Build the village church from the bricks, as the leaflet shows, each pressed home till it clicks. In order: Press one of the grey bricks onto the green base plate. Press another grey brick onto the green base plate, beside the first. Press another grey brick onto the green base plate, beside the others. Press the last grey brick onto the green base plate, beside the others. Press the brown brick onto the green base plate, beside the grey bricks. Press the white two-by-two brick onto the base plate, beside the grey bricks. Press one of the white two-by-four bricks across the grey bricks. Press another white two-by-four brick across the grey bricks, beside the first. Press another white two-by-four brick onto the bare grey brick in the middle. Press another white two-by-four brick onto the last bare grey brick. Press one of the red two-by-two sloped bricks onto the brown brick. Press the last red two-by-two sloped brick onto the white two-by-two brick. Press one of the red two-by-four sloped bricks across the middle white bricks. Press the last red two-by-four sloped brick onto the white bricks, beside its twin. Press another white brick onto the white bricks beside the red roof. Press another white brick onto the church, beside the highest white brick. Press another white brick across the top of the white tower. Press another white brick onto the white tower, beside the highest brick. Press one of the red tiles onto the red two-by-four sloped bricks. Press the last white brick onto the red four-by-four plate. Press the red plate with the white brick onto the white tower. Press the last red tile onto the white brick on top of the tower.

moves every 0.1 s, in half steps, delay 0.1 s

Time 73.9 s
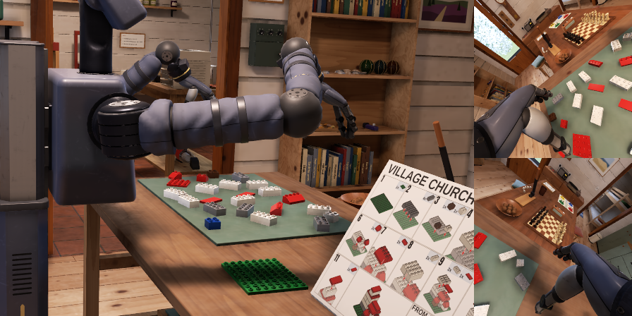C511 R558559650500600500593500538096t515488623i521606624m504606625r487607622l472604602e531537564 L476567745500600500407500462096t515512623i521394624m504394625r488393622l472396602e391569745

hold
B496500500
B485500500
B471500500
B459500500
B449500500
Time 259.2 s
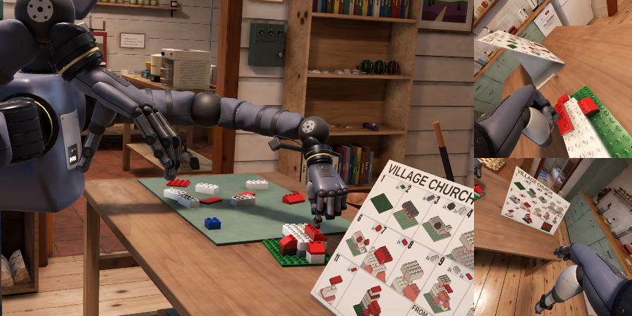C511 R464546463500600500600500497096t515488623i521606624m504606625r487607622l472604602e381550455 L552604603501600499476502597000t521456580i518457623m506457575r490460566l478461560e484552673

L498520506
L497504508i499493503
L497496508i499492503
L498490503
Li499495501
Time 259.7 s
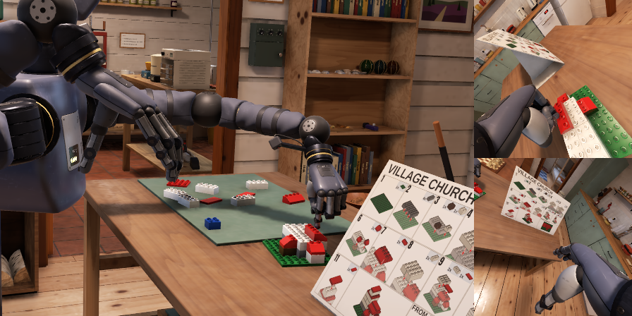C511 R465546464500600500600500497096t515488623i521606624m504606625r487607622l472604602e382550454 L551604604500600500476500597000t521456580i517452624m506457575r490460566l478461560e484551673

Li500501500
Li500503499
Li501504499
L500496503i500502499
Re501500498 L500476507500496500500e498480506
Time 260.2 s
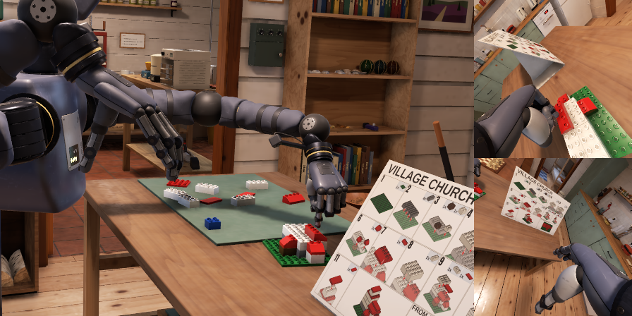C511 R465546464500600500600500497096t515488623i521606624m504606625r487607622l472604602e382550454 L551603604500600500476500597000t521456580i517452625m506457575r490460566l478461560e484550673

L499458517500490500500e493468520
L498456546500476500500
L500466570500464500500
L499482554500474500500
hold
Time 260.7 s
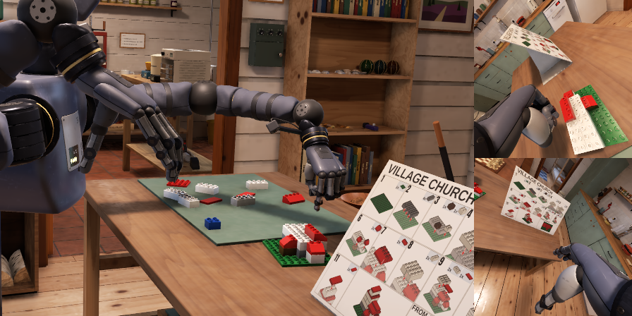C511 R465546463500600500600500497096t515488623i521606624m504606625r487607622l472604602e382550454 L551594612500600500460500592000t521456580i517452624m506457575r490460566l478461560e480544682

L500500500
hold
L500500500500500500500
L499500502
L500500500t500500502i500497501
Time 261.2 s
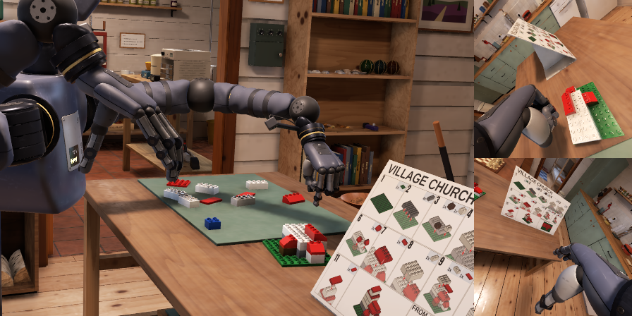C511 R465546463500600500600500497096t515488623i521606624m504606625r487607622l472604602e382550454 L551594615500600500457500590000t521456580i517452624m506457575r490460566l478461560e479543684

Lt499502518i498483504
Lt496519538i497463504
Lt495542541i498451499l501500500
Lt495552526i500459496
hold
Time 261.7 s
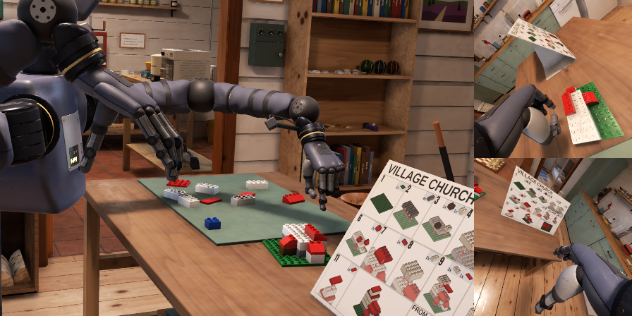C511 R465546464500600500600500497096t515488623i521606624m504606625r487607622l472604602e382550454 L551594615500600500457500590019t518471616i514418629m506457575r490460566l478461560e479543684

Lt499520499
Lt500507498
Lt500503499
L498500506500496500500t500495501i500503501
L499500544500476500500t500493501i500505501
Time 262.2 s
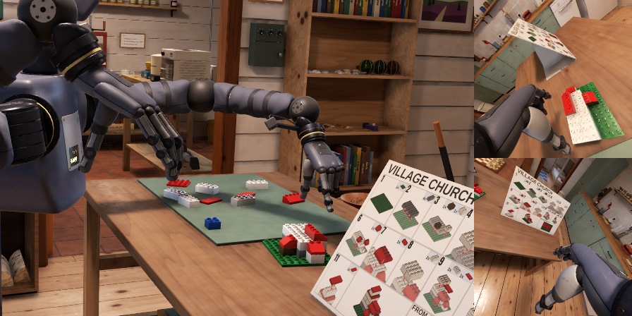C511 R465546464500600500600500497096t515488623i521606624m504606625r487607622l472604602e382550454 L551594615500600500456500590070t515511623i515397624m506457575r490460566l478461560e479543685

L499500587500454500500t500493501e459474564
L497500613500444500500i500504500
L497502616500442500500t500492501i500506501m500500499r500500499l500500499
L497508613500440500500t500499500i500501500l501500500
L498514612500440500500e452484549
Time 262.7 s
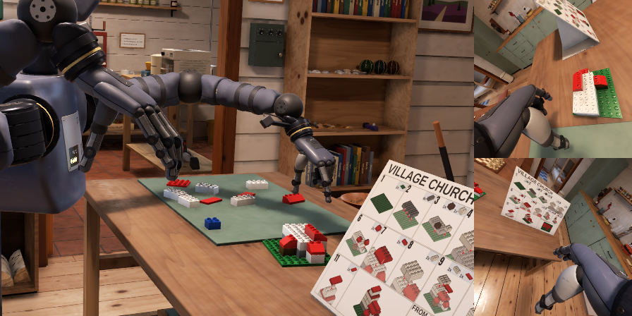C511 R465546464500600500600500497096t515488623i521606624m504606625r487607622l472604602e382550454 L550594637500600500426500567057t515503625i515404626m506457575r490460566l478461560e469539699

L498516612500440500500
L497518613500440500500
L498520614500440500500
L498520614500440500500e468500526
L497518613502440501500e475500519
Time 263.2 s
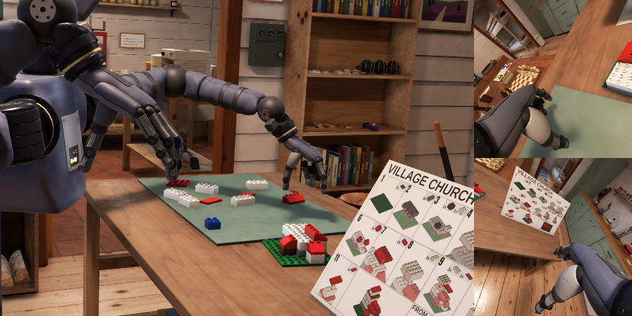C511 R465546464500600500600500497096t515488623i521606624m504606625r487607622l472604602e382550454 L550599670500600500401500511058t515503625i515403626m506457574r490460566l479461559e455537712

L498514612502440501500e478502516
L498512612500440500500e483504512
L498510612500442500500e492504507
L497512606502444501500e499504502
L499514597502450501500e504504498
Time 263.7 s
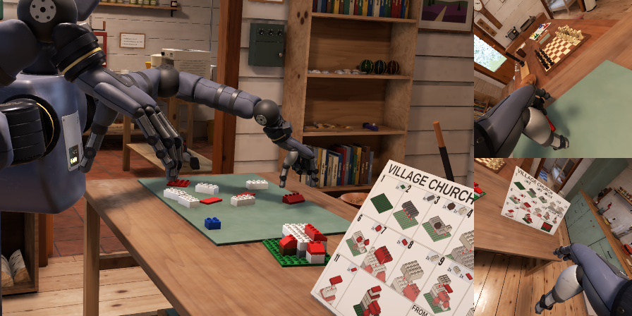C511 R465546464500600500600500497096t515488623i521606624m504606625r487607622l472604602e382550454 L549603701500600499410500457058t515503625i515403626m506457574r490460566l479461559e451538715

L500522573502462501500
L499530547500474500500
L499528522
L500518507503496500500
L500508500
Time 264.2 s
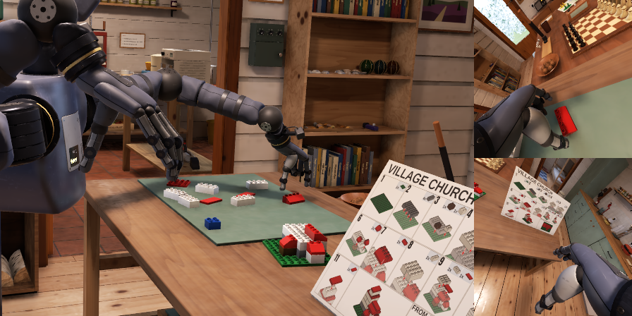C511 R465546464500600500600500497096t515488623i521606624m504606625r487607622l472604602e382550454 L549608715500600499423499436058t515503625i515403626m506457574r490460566l479461559e452540714

L500502497500500500500
L500500500
hold
L500500500
hold
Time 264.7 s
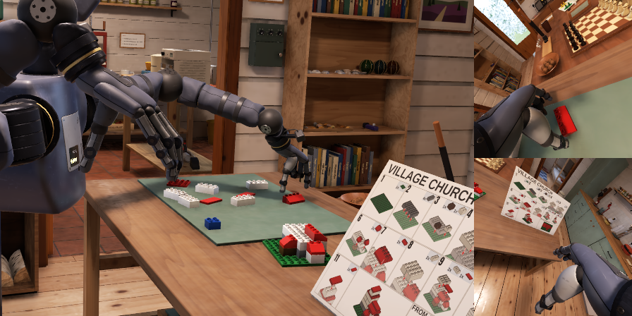C511 R465546464500600500600500497096t515488623i521606624m504606625r487607622l472604602e382550454 L549609715500600500424500435058t515503625i515403626m506457574r490460566l479461559e453541714

hold
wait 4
L496512495t500496500i500504500
L495524494500498500500
L495530496t500496500i500504500
L498526499t500496500i500504500
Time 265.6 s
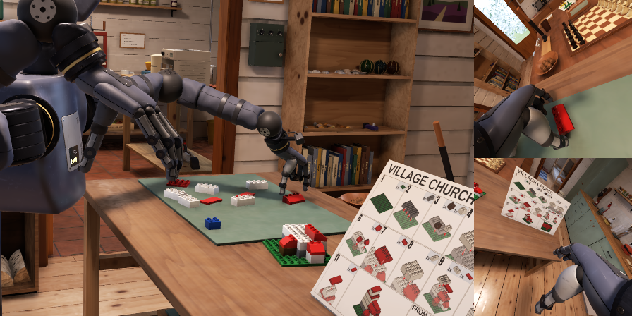C511 R465546464500600500600500497096t515488623i521606624m504606625r487607622l472604602e382550454 L548612714500600500424500435053t515500625i515407626m506457574r490460566l479461559e453541714

L500518500t500496500i500504500
L500510500t500496500i500504500
Lt500496500i500504500
Lt500496500i500504500
Lt500496500i500504500
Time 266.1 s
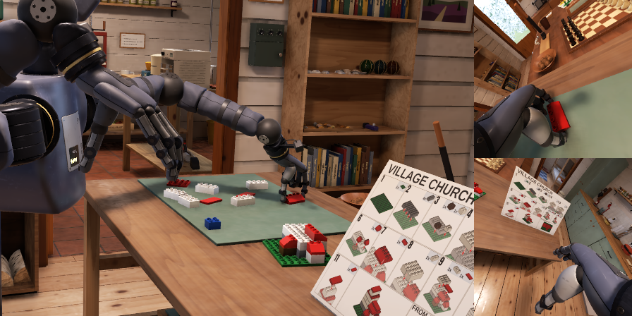C511 R465546464500600500600500497096t515488623i521606624m504606625r487607622l472604602e382550454 L548616714500600500424500435045t515494625i516412626m506457574r490460566l479461559e454543714

Lt500496500i500504500
Li500504500
Lt500496500i500505500
Lt501485499i501515499m500500498r500500498l500500498
L500494500t502475497i502525497m500500497r500500497l500500497
L500486500t502472496i502526496
L499470494500502500500t501471495i502528495m501500497r500500497l501499497
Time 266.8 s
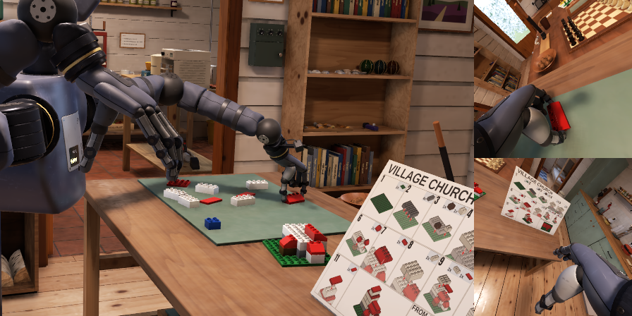C511 R465546464500600500600500497096t515488623i521606624m504606625r487607622l472604602e382550454 L548616714500600500424500435038t515490625i516417626m506457572r490460564l479461558e454543714

L498454486500508500500m501500497r500500497
L497448455500524500500t502471495m500500497l501499498e488478506
L495454424500540500500m500500497r500500497l500500498e488480506
L495470401500552500500e492488504
L495484391500558500500m500500497r500499497l500500498e497492500
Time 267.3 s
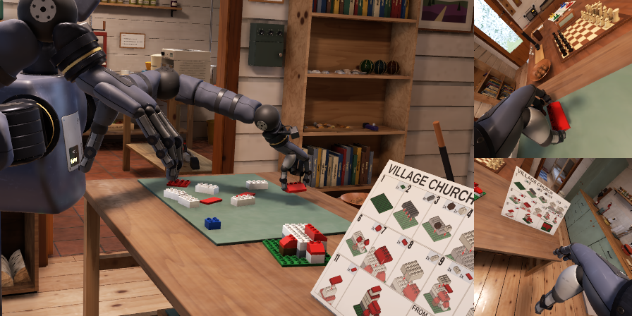C511 R465546464500600500600500497096t515488623i521606624m504606625r487607622l472604602e382550454 L548605705500600500414500448038t515489625i515417626m506456568r490460560l479460554e451539715

L494488385500560500500e508490493
L493488384499560502500m500500497r500499498l500499498
L493486384499560502500
L494482385500560500500
L494480385498560499500m500499499r499499499l500499499
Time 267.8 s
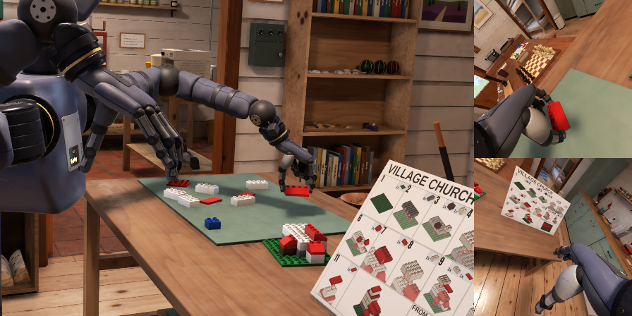C511 R465546464500600500600500497096t515488623i521606624m504606625r487607622l472604602e382550454 L546601674500600501400500501038t515489625i515417626m506456564r490459557l478459552e453537714

L493480384497562500500e535492471
L494480385499562502500e539492465
L494480385500560500500e543498460
L494486385500560500500e547508455
L494492385497560500500e549512449
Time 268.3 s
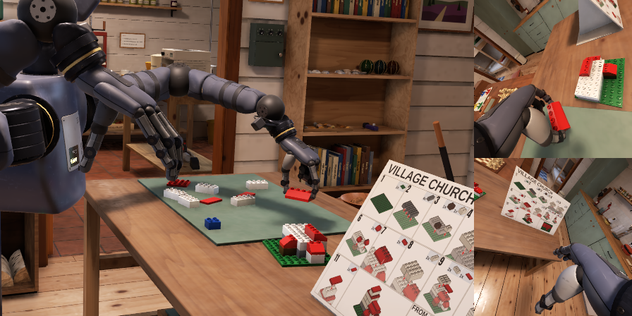C511 R465546464500600500600500497096t515488623i521606624m504606625r487607622l472604602e382550454 L544596643500600501416499555038t515489625i515417626m506455563r490458556l478458551e462536705

L493496387497560500500
L493500387500560500500
L494502392500556500500
L495506404498550499500
L496516429498538499500e531518443
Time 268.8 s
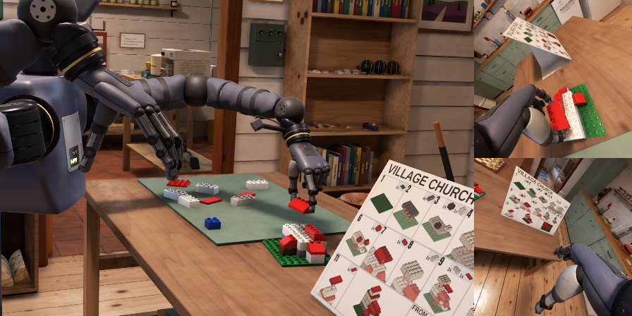C511 R465546464500600500600500497096t515488623i521606624m504606625r487607622l472604602e382550454 L543595612499600501458499591038t515489625i515417626m506455563r490458556l478458551e477541688

L497526455500526500500e520514457
L499524479500514500500e511516478
Re497498500 L499518494
hold
L499504502
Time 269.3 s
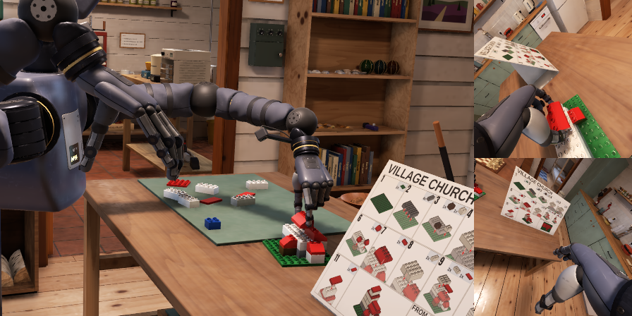C511 R465546464500600500600500497096t515488623i521606624m504606625r487607622l472604602e381549455 L542600601500600500478500598038t515489625i515417626m506455563r490458556l478458551e482546678

hold
hold
hold
hold
hold
L502510501500498500500
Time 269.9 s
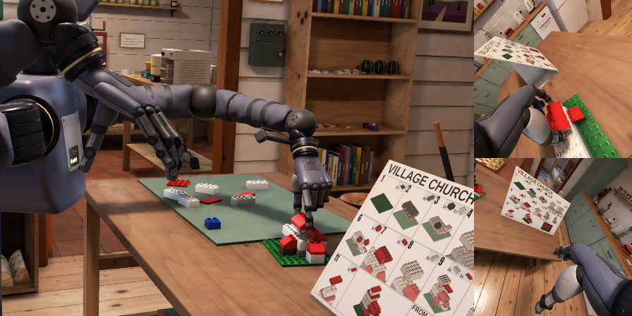C511 R465546464500600500600500497096t515488623i521606624m504606625r487607622l472604602e382550454 L542600601500600500478500598038t515489625i515417626m506455563r490458556l478458551e482546679

L502520504
L502524504
L505520504
L504514501e500500497
L501510498
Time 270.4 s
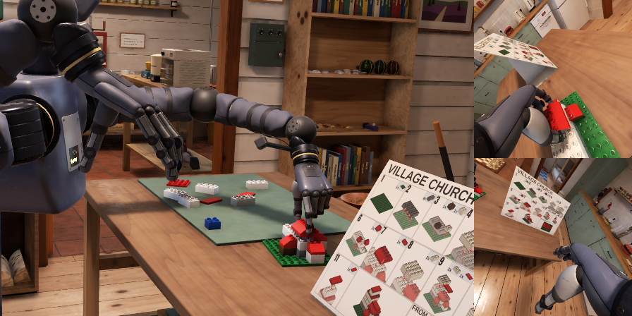C511 R465546464500600500600500497096t515488623i521606624m504606625r487607622l472604602e382550454 L543605602500600500477500597038t515489625i515417626m506455563r490458556l478458551e482549679

L500508500
L500508500
hold
hold
hold
